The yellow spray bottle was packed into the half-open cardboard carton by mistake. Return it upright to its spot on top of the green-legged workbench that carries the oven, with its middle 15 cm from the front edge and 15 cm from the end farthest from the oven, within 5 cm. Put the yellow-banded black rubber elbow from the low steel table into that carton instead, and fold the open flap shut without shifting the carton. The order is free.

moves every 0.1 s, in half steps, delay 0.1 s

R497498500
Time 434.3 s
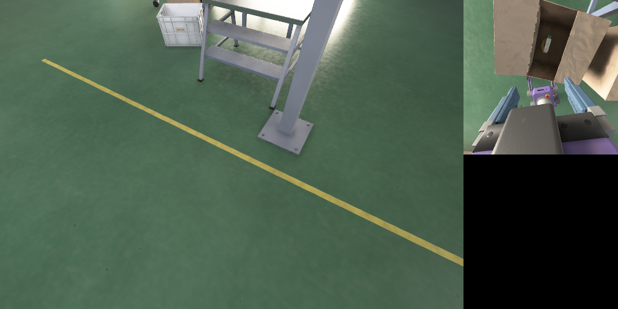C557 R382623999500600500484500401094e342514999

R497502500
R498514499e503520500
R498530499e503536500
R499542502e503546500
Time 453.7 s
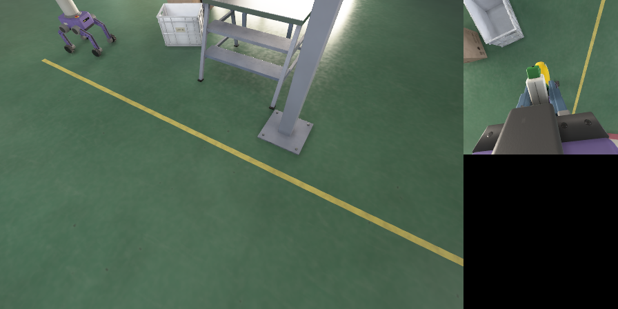C557 R173577903516599495474500404032e105510921

B541437495
B541437495
B541437495
B541438496
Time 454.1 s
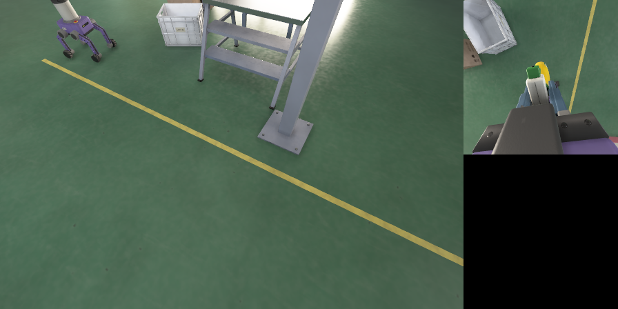C557 R182577869516599495472500404032e114510887

B541438496
B540438496
B541438495
B540439495
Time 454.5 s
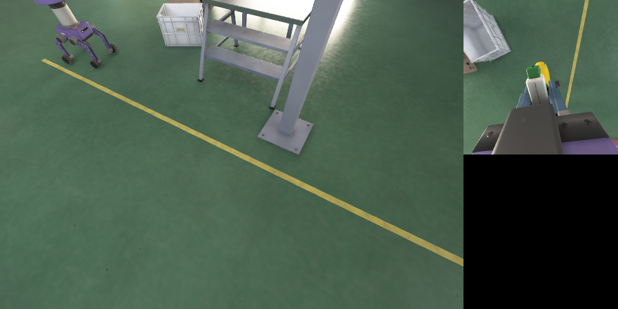C557 R191577835516599495471500404032e124510855

B539439496
B538441496
B538442496
B538443496
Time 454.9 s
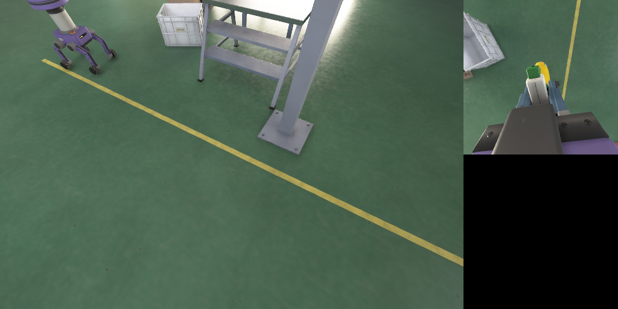C557 R200577798516598494469500405032e134510815

B537444496
B535446496
B535447496
B533449496
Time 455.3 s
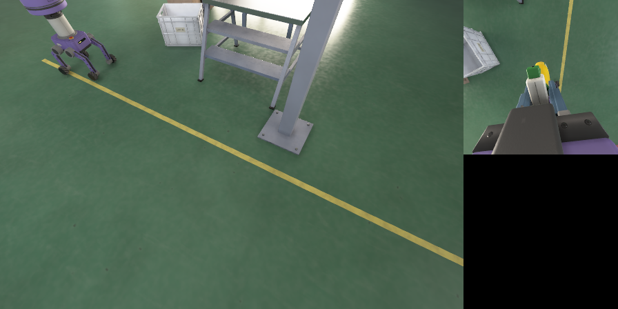C557 R207577771516599494468500405032e140510793

B532450496
B531452496
B530454497
B529456497
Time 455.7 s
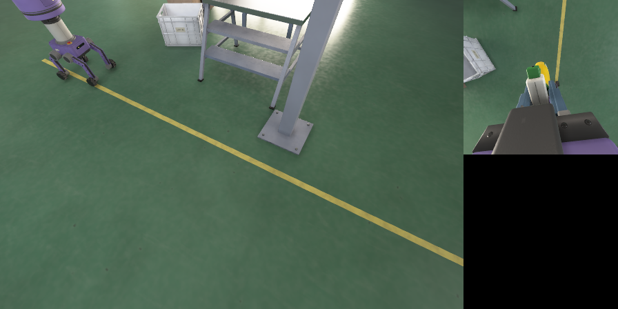C557 R213577744516599494467500406032e146510766

B528458497
B526461497
B524463497
B523465498
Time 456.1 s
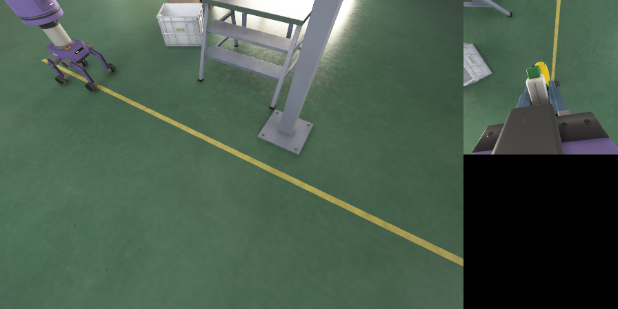C557 R218577718516599494466500406032e152510739

B522467498
B520470498
B518472498
B516475498
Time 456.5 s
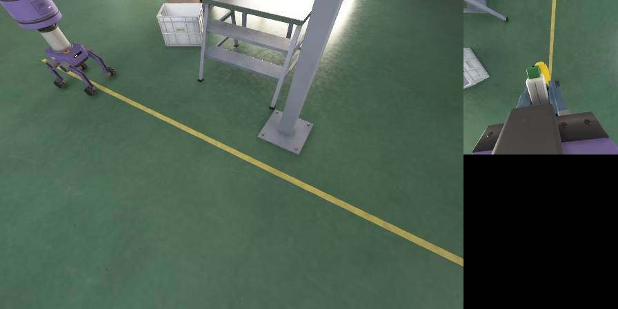C557 R222577700516599494466500406032e156510723

B515478498
B513481498
B511483499
B509486499
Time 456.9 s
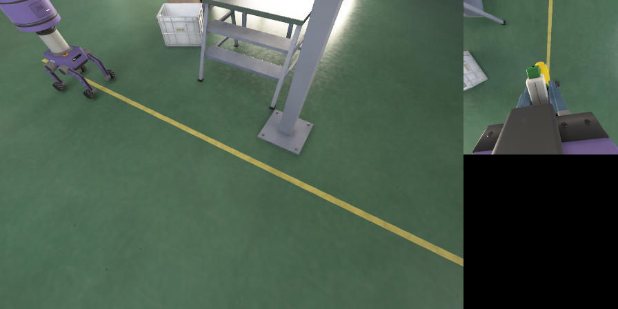C557 R224577688516599494465500406032e158510712

B507488499
B506491499
B504494500
hold
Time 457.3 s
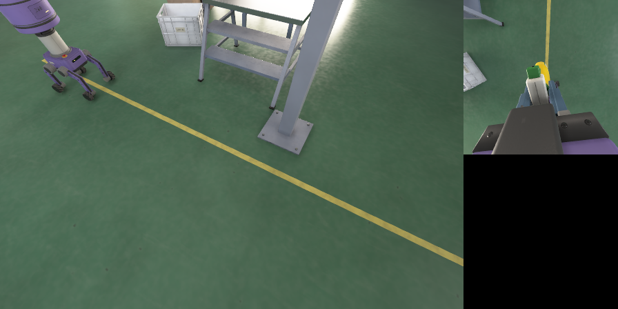C557 R225577682516599494465500406032e159510707

B501499500
B503498500
B505496499
B508494499
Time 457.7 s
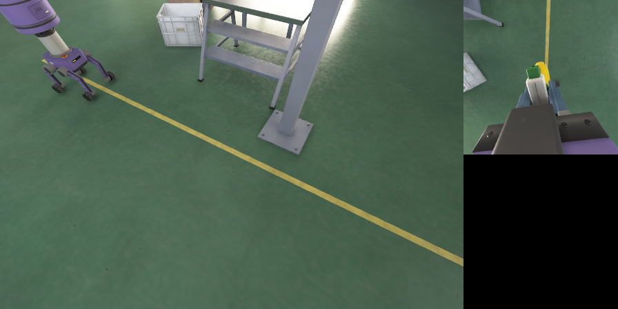C557 R226577682516599494465500406032e160510705

B511492499
B513490499
B515489498
B518487498
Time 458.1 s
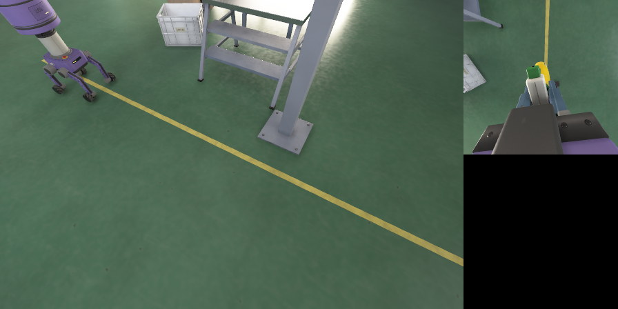C557 R229577676516599494464500407032e164510699

B521485498
B524483498
B527481497
B529479497
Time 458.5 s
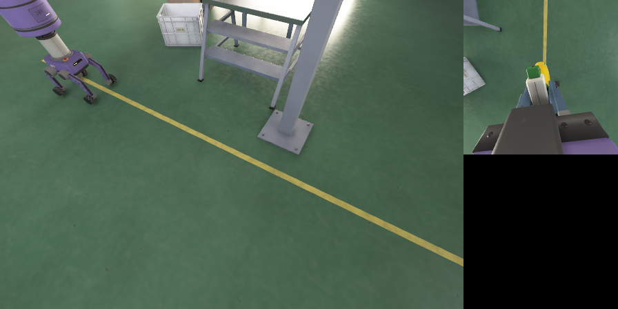C557 R235577665516598493464500407032e170510688

B531477497
B533476496
B535474496
B537472496
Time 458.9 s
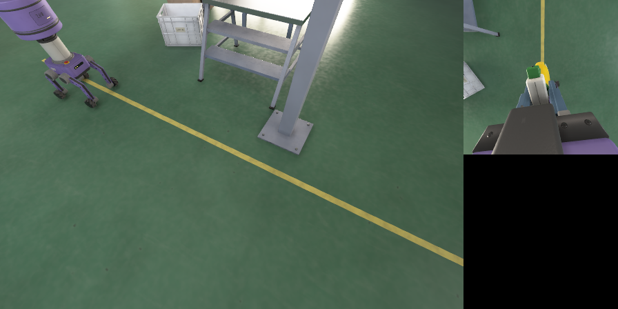C557 R244577648516599493463500407032e180510671

B540471496
B542470495
B543468495
B545466495
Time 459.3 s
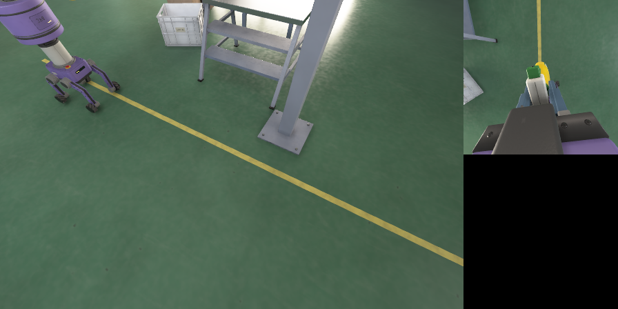C557 R255577628516599493461500408032e191510651

B547465495
B549464495
B550463495
B552462495
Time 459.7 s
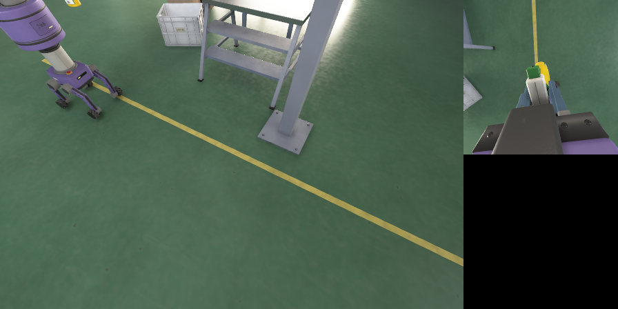C557 R265577606516599493460500408032e201510633

B553461494
B554460494
B556459494
B557458494
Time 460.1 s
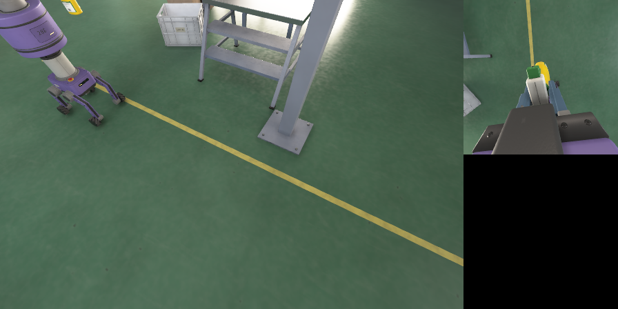C557 R279577578516599493459500409032e214510607

B558458494
B558457494
B558457494
B560456493
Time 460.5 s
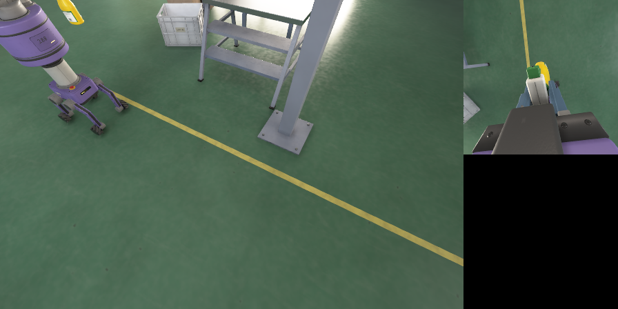C557 R293577548515599492457500410032e229510578

B561455493
B560455494
B560455494
B560456493
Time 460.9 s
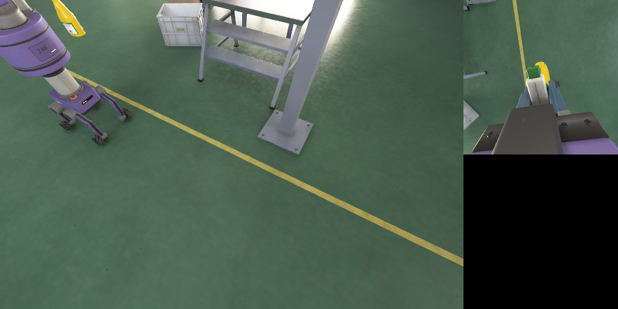C557 R307577516515599492455500411032e244510546

B562455493
B560456494
B560456494
B560456493
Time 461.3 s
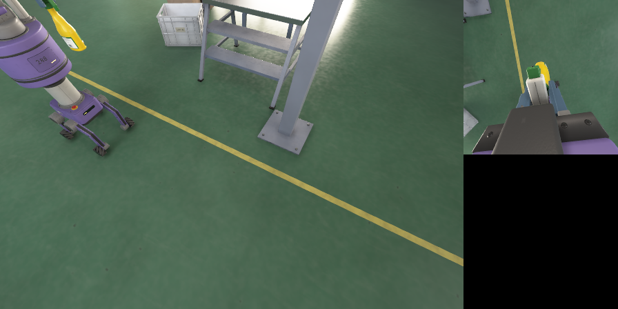C557 R321577483515599492453500412032e258510515

B559456493
B559456494
B559457494
B557458494
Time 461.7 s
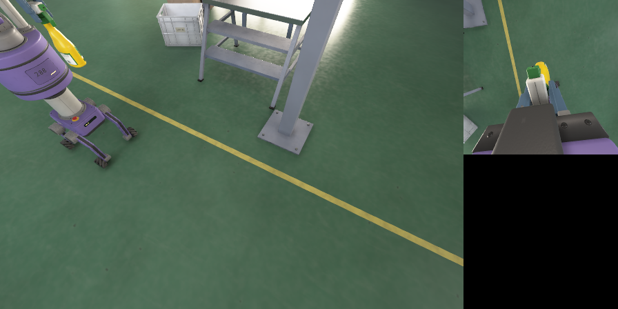C557 R335577446515599491451500413032e275510476

B556458494
B556459494
B555460494
B553461494
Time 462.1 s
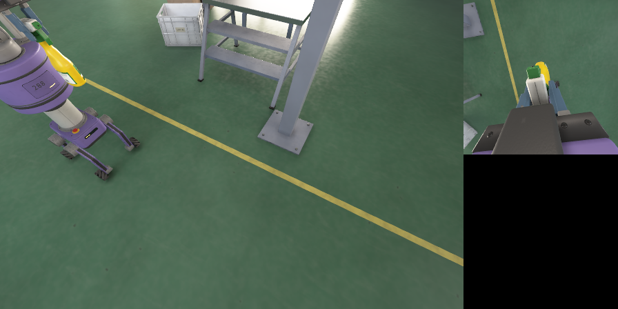C557 R345577419515599491450500413032e284510454

B551462495
B550463495
B549464495
B547465495
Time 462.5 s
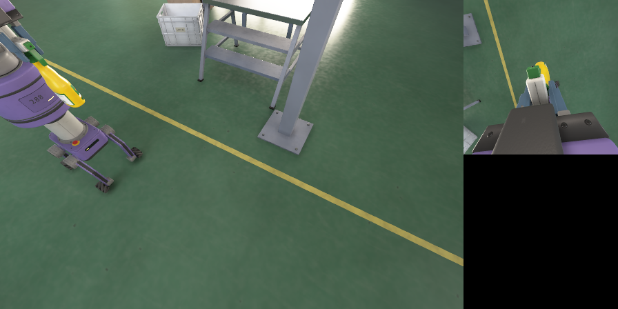C557 R355577391515598491449500414032e294510427

B544467495
B543469495
B542470495
B539471496
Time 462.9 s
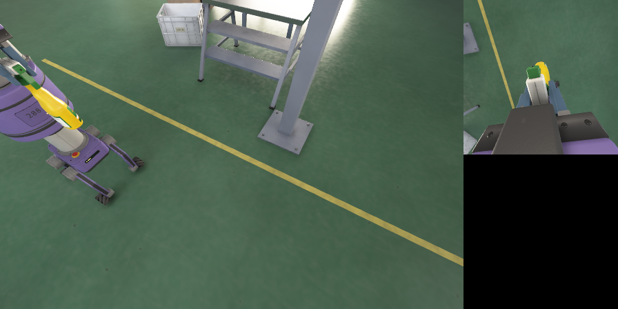C557 R364577362514599491447500415032e305510397

B537472496
B535474496
B533476497
B531478497
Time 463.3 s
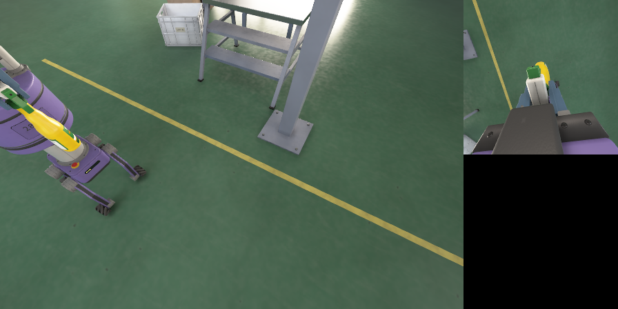C557 R370577342514599491446500416032e312510378

B528480497
B526481497
B523483497
B521485498
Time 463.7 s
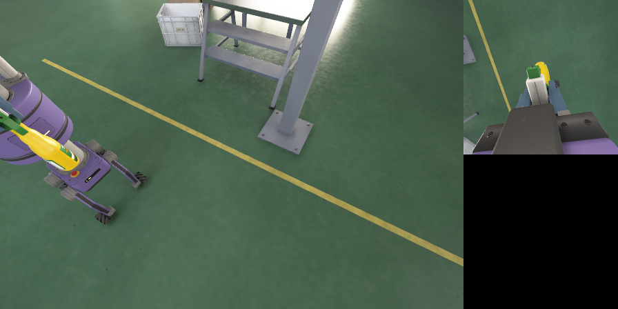C557 R375577327514599490445500416032e317510364

B518486498
B516488498
B513490499
B510493499
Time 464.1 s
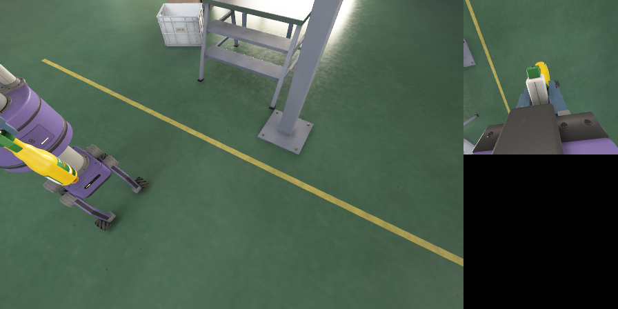C557 R378577318514599490445500417032e319510356

B508495499
B505496500
B502498500
B502499500
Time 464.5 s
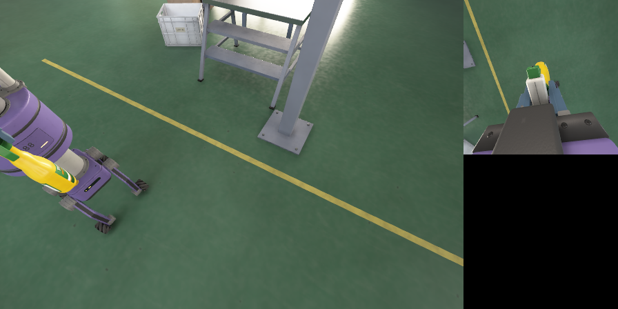C557 R379577313514599490445500417032e320510352

B504499500
B506498499
B509496499
B513494499
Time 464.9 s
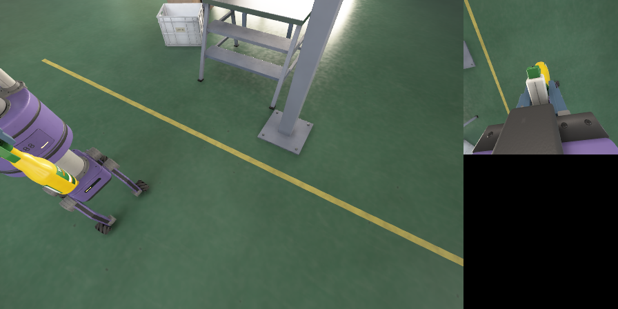C557 R381577312514599490445500417032e322510349

B516493499
B519492498
B521491498
B524490498
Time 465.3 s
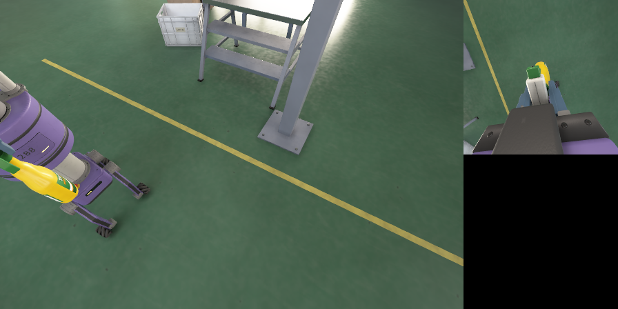C557 R385577304514599490444500417032e326510341

B528488498
B531487497
B533486497
B536485497
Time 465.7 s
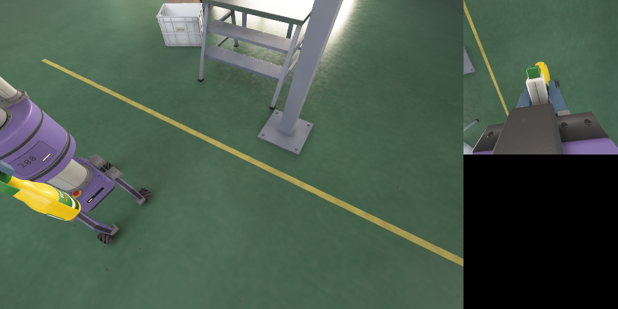C557 R391577291514599490443500417032e334510329

B539484497
B541483496
B543481496
B546480496
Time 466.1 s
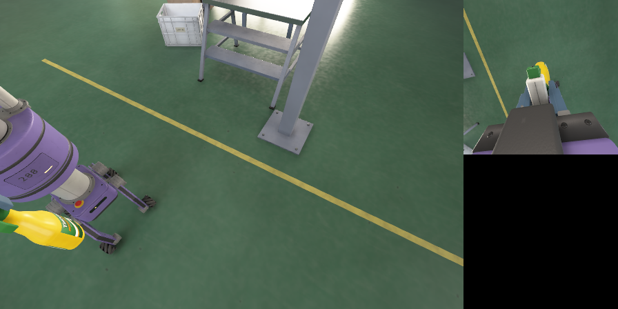C557 R399577277514599490443500418032e341510316

B548479496
B550479495
B552478495
B555477495
